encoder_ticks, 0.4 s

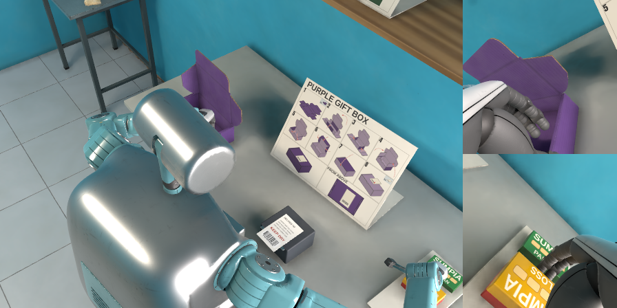R joints 58 70 -73 92 49 -41 46, 526 -443 844, 0 0 -100, 99 -14 0, 66, tips 15 6 124, 21 87 125, 4 87 125. L joints 33 54 -34 140 20 -110 78, 424 305 965, 10 6 -99, -84 -53 -11, 30, tips 15 -24 125, 21 -69 126, 4 -70 125. Torso joints 313. Base. Camera -286 -540 2091, 47 48 -74, 71 -70 -1
2710,2846,1215,3091,2603,1583,2574,66,15,6,124,21,87,125,4,87,125,2428,2662,1661,3637,2275,800,2941,30,15,-24,125,21,-69,126,4,-70,125,313,0,0,2048

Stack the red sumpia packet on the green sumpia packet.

2690,2829,1211,3067,2583,1605,2584,66,15,5,124,21,87,125,4,88,125,2427,2662,1661,3637,2274,800,2941,30,15,-24,124,21,-70,126,5,-70,125,313,0,0,2048
